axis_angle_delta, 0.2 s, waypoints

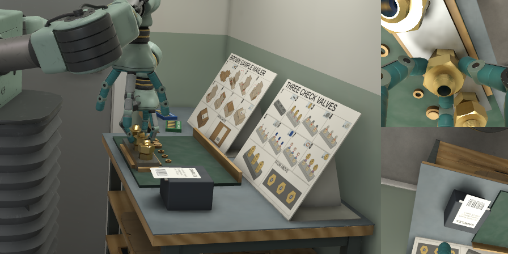R 403 -135 256, 0 0 -100, 0 100 0, 142, tips 0 -82 147, 71 41 147, -71 41 147. L 400 330 68, 0 0 -100, -95 -32 0, 36, tips 0 25 146, 21 -15 146, -23 -11 147. Base. Camera 501 -1452 572, 2 97 -25, 100 0 7

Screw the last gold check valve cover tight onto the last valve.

right position: 0.0 0.0 0.0; rotation: 0.04 -1.00 -0.01 0.1
left position: 0.0 0.0 0.0; rotation: -0.05 0.03 -1.00 0.7; gripper: 2.2; thumb: 0.0 -0.5 -0.1; index: -0.5 0.5 -0.2; middle: 0.8 0.2 -0.2
base: 0.0 0.0 0.0
